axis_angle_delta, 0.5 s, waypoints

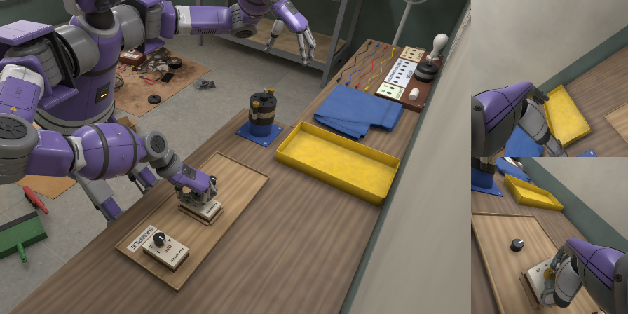R 467 -104 38, 0 -1 -100, 88 48 0, 15, tips 17 25 107, 17 68 108, 6 43 74, -10 41 66. L 525 251 340, 0 0 -100, -100 0 0, 96, tips 15 12 123, 21 -106 124, 4 -106 125, -13 -107 122. Base. Camera 840 -591 761, -35 65 -67, 86 51 5

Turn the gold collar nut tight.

right position: 0.0 0.0 0.0; rotation: 0.11 0.00 -0.99 2.3; gripper: 0.7; thumb: 0.1 0.5 0.0; index: 0.1 -0.5 0.0; middle: 0.0 0.0 0.0; ring: 0.0 0.0 0.0
left position: 0.0 0.0 0.0
base: 0.0 0.0 0.0
